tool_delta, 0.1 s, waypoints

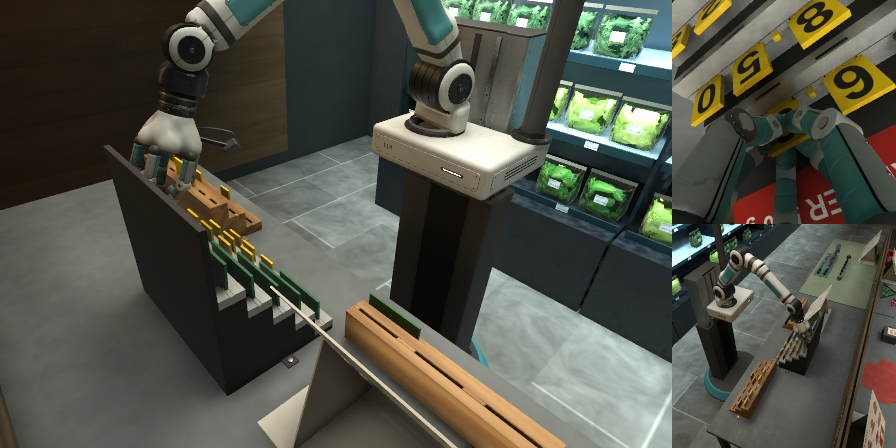R -293 381 653, -25 93 -26, -68 -36 -64, 12, tips 0 -8 145, 11 -3 147, 7 15 147, -9 15 147, -11 -3 147. Base. Camera 627, 2 55 84, 100 -3 0

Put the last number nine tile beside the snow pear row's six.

R500502506490500500488t500502499i498505498m498493497r501494498l502504498 B500500500
